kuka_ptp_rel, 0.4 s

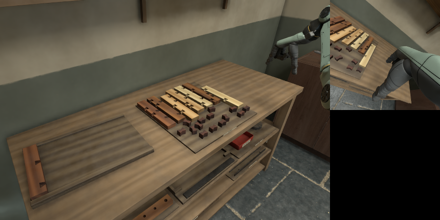R joints 47 23 102 26 -97 -37, 539 -346 270, 0 0 -100, 100 0 0, 81, tips 20 -13 147, 20 121 150, 8 53 90, -14 48 80. Torso joints 776. Base. Camera 28 591 649, 71 -43 -56, -52 -85 0

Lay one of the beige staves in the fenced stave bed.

PTP_REL {A1 0.02, A2 -0.05, A3 0.23, A4 0.06, A5 -0.14, A6 0.08}
GRIP(80.4)
SET_base({forward 19.0, left 1.3, turn_left 7.88})
